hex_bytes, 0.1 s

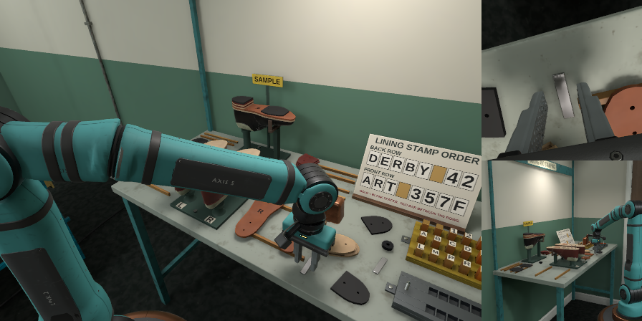R 120 578 452, 0 100 0, -79 0 61, 32. Camera 611, -4 52 85, 100 7 0

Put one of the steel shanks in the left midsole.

803807832800800800B65
